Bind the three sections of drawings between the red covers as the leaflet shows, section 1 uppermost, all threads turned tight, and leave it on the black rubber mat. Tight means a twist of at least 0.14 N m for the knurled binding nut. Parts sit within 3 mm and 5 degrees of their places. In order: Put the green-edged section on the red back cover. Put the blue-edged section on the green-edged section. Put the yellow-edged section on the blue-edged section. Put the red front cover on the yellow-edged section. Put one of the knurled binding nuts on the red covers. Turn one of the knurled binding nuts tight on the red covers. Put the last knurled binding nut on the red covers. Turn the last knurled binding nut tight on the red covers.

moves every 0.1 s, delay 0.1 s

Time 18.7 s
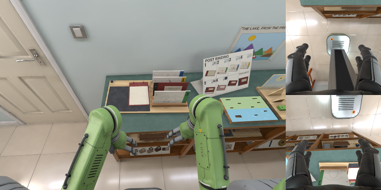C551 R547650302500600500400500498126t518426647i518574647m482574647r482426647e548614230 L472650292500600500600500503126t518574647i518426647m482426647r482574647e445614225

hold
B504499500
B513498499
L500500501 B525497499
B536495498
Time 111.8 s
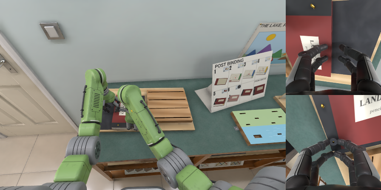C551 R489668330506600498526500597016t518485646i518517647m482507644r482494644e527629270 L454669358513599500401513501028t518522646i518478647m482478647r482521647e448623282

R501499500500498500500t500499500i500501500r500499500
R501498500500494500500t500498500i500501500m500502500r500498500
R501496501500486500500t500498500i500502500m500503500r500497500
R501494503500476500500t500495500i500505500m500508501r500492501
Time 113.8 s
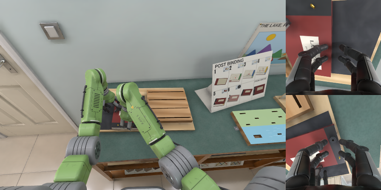C551 R480665332494600500493500400029t518478647i518523647m482522647r482478646e527618269 L454669358513599500401513501027t518522646i518479646m482478646r482521647e448623282

R503499491500442500500
R504499492500442500500
R506500493500443500500
R507500494500443500500 Li500498501
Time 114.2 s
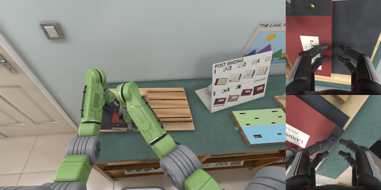C551 R481665328495600496564500423029t518478647i518523647m482522647r482478646e528614268 L454669358513599500401513501027t518522646i518479646m482478646r482521647e448623282

R508499496500442501500
R509500497500443500500
R509500500500443500500
R508501501500444500500
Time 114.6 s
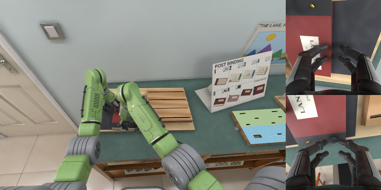C551 R485665327500600494600500500029t518478647i518523647m482522647r482478646e529609267 L453669358513599500401513501027t518522646i518478646m482478646r482521647e448623282

R507503502500450500500e500498500
R506505502500459500500
R504505502500470500500
R503504502500481500500 Li500498501
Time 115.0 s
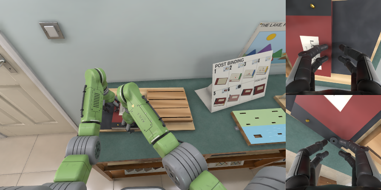C551 R488666328505600495569500572029t518478647i518523647m482522647r482478646e529607267 L454668358513599500401513501027t518522646i518478646m482478646r482521647e448623282

R501502500500491500500
R501500499501497500500
Li500497501
hold
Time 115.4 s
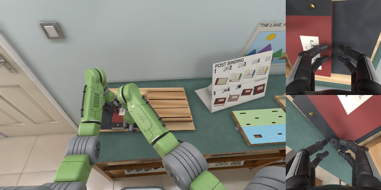C551 R489667328505600496559500581029t518478647i518523647m482522647r482478646e529607267 L454668358513599500401513501027t518522646i518478646m482478646r482521647e448623282

R500500500t500503500i500497500m500497500r500502500
Rt500505500i500494500m500495500r500504500
Rt500505500r500504500
Rt500505500i500494500m500495500r500504500
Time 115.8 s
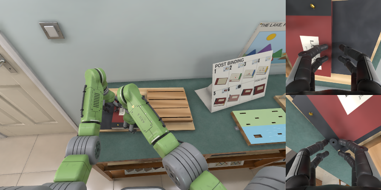C551 R489667329505600496559500581022t518482647i518519647m482519647r482481646e529607267 L454668358513599500401513501027t518522646i518478646m482478646r482521647e448623282

R500499499i500499499m500496500r500504500
Rt500511496i500483493m500485494r500514495 Lm500499500
R501499499500502500500t500520490i500469484m500472485r500527486
R500499498500511500500t500522488i500465481m500472484r500528484
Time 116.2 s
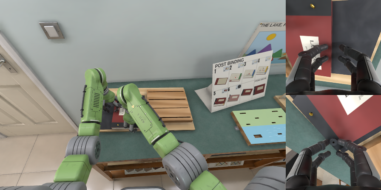C551 R488667328505600496559500581017t518484647i518518647m482512645r482487645e529607267 L453668358513599500401513501027t518522646i518478646m482478646r482521647e448623282

R498499497500523500500t500519490i500471485m500485491r500516491 Li500497501
R496499496500539501500t501516492i500474488m500488494r500513494 Li500497501
R494499496500552501500t501515493i500476489m500490495r500511495
R492499497500556500500t501514493 Lm500501500
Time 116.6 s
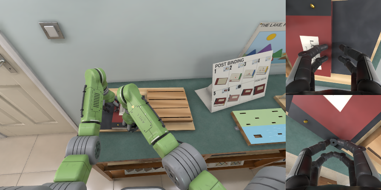C551 R487667327503600494584500555015t518485646i518516646m482504642r482494642e529609267 L454668358513599500401513501027t518522646i518478647m482477646r482521647e448623282

R492499498500557500500t500514494i500477490r500510495
R492499500500558500500m500491496
R492499502500558500500
R493499504500558500500
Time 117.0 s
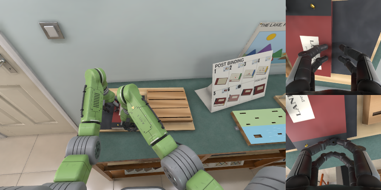C551 R484667327498600494596500471015t518485646i518516646m482505642r482494642e528614268 L453668358513599500401513501027t518522646i518478647m482478646r482521647e448623282

R494499505500558500500
R496499506501558500500
R498499507501558500500
R500499508500558500500t500514494i500478490r500509495
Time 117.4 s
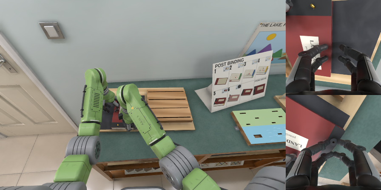C551 R481667330494600499528500404015t518485646i518516646m482505642r482494642e527621269 L453668358513599500401513501028t518522646i518478647m482478646r482521647e448623282

R501499508500558500500i500479491m500492496r500509496 Li500497501
R503499507500558500500
R505499506500558500500t500513494
R506499505500558500500e499503502
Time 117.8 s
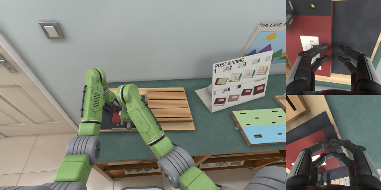C551 R481667333495600503453500412015t518485646i518516646m482505642r482493642e527624269 L454668358513599500401513501028t518522646i518478647m482478646r482521647e448623282

R507499504500558500500
R509499502500558500500
R509499501500558500500
R509499499500558500500t500515493m500491495r500510495
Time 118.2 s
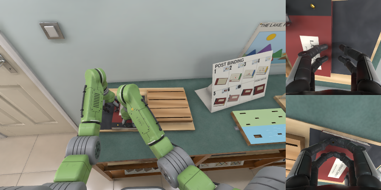C551 R484668335499600506402500480015t518485646i518516646m482505642r482493643e527626270 L454669358513599500401513501028t518522646i518478647m482478646r482521647e448623282

R509499497500558500500
R508499495500558500500i500478490
R507499494500558500500
R505499492500558500500t501516493i500477489m500490494r500511494e500496500 Le500501500
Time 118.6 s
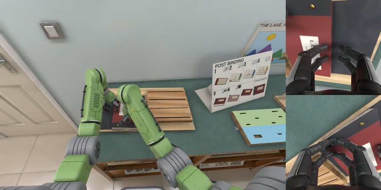C551 R488668334504600505430500572015t518485646i518516646m482505642r482493642e527629270 L454669358513599500401513501028t518522646i518478647m482478646r482521647e448623282

R504499492499556500500m500489494r500512494e500494501 Lm500499500
R502500492499550500500i500476489e500499502
R501499493500541500500e499502501 Le500499500
R500499495500529500500e500502502
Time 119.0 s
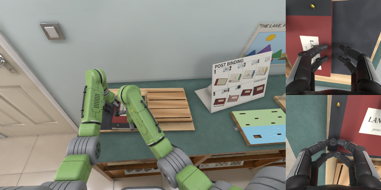C551 R489668331506600500495500600015t519485646i518516646m482505642r482494642e527629270 L454669358513599500401513501028t518522646i518478647m482478646r482521647e448624282

R500499496500519500500e500501502 Lm500501500
R500499498500510500500e500500502
Li500498501
hold
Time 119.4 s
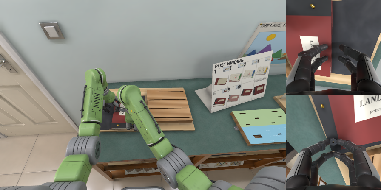C551 R489668330506600498527500596015t519485646i518516646m482505642r482494642e527629270 L454669358513599500401513501028t518522646i518477647m482478646r482521647e448623282

R501499499
Rt500513495i501482493m500491496r500509496
Rt500504499i500494498m500497499r500503499
R500499499500501500500t500499500i500501500m500501500r500499500
R501499499500499500500t500499500i500501500m500501500r500499500
R501498500500495500500t500498500i500501500m500502500r500498500
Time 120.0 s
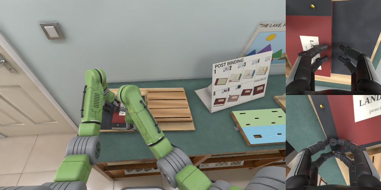C551 R489668330506600498528500596019t519483647i518517647m482506642r482492643e527629270 L454669358513599500401513501028t518522646i518478647m482478646r482521647e448623282

R501496501500486500500t500498500i500502500m500502500r500498500
R501494503500475500500t500496500i500504500m500504500r500496500
R500494505500461500500t500497499i500503499m500504500r500496500
R499494507500449500500t500499500i500502500m500509502r500493502
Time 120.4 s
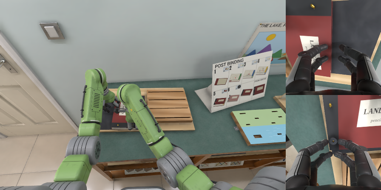C551 R489666331507600500498500600025t519479647i518520647m482509642r482489643e526628270 L454669358513599500401513501028t518522646i518478647m482478646r482521647e448623282

R498496507500444500500t500499500m500509503r500492503 Li500499501m500500501
R497498506500443500500m500509503r500492503
R495499505500443500500m500506502
R493500504500442501500r500497501 Lm500499500
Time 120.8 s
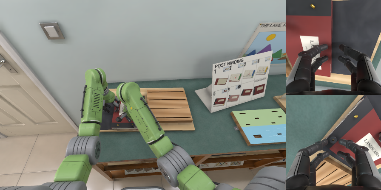C551 R488665335505600504424501565028t519478646i518522647m482519645r482481646e526625271 L454669358513599500401513501028t518522646i518478647m482478647r482521647e448623282

R492499502501442501500m500502501
R493499500501443500500
R493499498500443500500r500499500
R492500497500443500500
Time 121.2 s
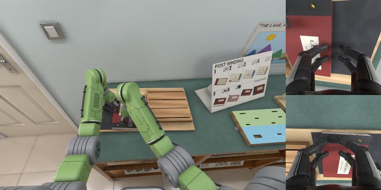C551 R484665336499600506402500482028t519478646i518522647m482522646r482479646e527623270 L454669358513599500401513501028t518522646i518478647m482478647r482521647e448623282

R493500495500443500500
R495499493500442500500
R496499492500442500500
R497499492500443500500 Li500499500
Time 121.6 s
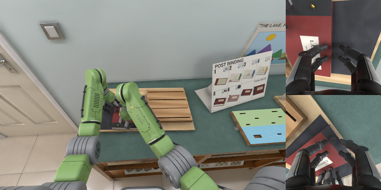C551 R481665333495600503451500413028t519478646i518522647m482522646r482478646e527621269 L454669358513599500401513501028t518522646i518478647m482478647r482521647e448623282

R499500491500443500500 Lm500501500
R501500491500442501500
R503499492500442501500
R505499492500443500500
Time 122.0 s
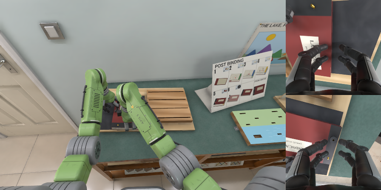C551 R481665329494600497546500411028t519478646i518522647m482522646r482478646e528616268 L454669358513599500401513501028t518522646i518478647m482478647r482521647e448624282

R506499493500443500500
R507500494500442500500
R508499496500442500500
R509500497500442500500
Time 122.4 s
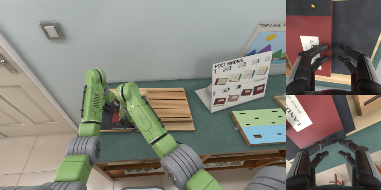C551 R483665327498600494595500468028t519478646i518522647m482522646r482478646e528612268 L454669358513599500401513501028t518522646i518478647m482478647r482521647e448624282

R509500500500442500500
R508501501500444500500
R507503502500451500500e501497500
R506505502500459500500
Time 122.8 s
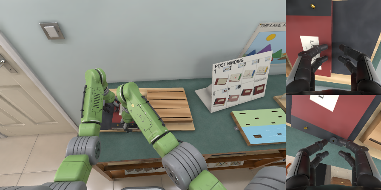C551 R487666327503600494586500551028t519478646i518522647m482522646r482478646e528607267 L454669358513599500401513501028t518522646i518478647m482478647r482521647e448623282

R504505503500470500500
R502504502500481500500
R501503500501490501500
hold
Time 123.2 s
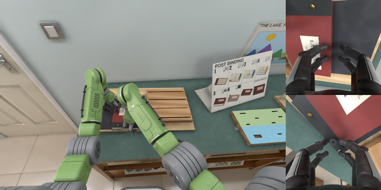C551 R488668329505600496560500580028t519478646i518522647m482522646r482478646e528607267 L454669358513599500401513501028t518522646i518478647m482478647r482521647e448623282

R501499499500500500500
hold
hold
Rt500502500i500497500m500497500r500502500
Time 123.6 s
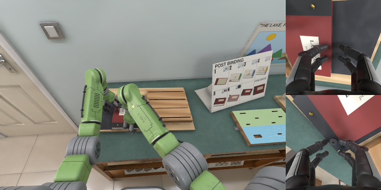C551 R488668329505600496559500581028t519478646i518522647m482522646r482478646e529607267 L454669358513599500401513501028t518522646i518478647m482478647r482521647e448623282

Rt500504500i500495500m500495500r500505500 Lm500500499
Rt500504500i500495500
Rt500504500i500495500m500495500r500505500
Rt500504500i500499500m500496500r500504500 Lm500500501
Rt500511496i500482493m500484494r500516494 Li500499501m500500501
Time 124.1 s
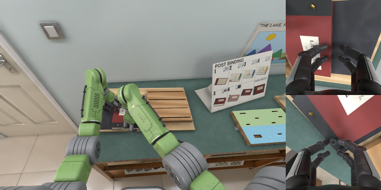C551 R488668329505600496559500581020t519482646i518518647m482517647r482483646e529607267 L454669358513599500401513501028t518522646i518478646m482478646r482521647e448623282

Rt500522489i500466482m500469483r500531483
Rt500526486i500461476m500467479r500533479
R500500498500502500500t500521489i500466481m500479487r500521487
R500499497500511500500t500519491i500470484m500483490r500517491
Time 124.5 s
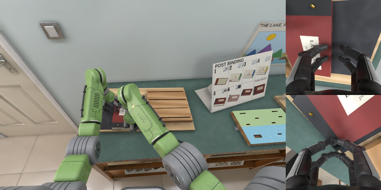C551 R488668329505600496559500581015t519485646i518516646m482505642r482495642e529607267 L454669357513599500401513501028t518522646i518478647m482478647r482521647e448623282

R499499496500523500500t500517492i500472486m500485492r500515492
R496499495500539500500t499516492i500473486m500486492r500514492
R494499494500552500500t499516493i500474487r500514493
R493499496500557500500m500487493r500513493
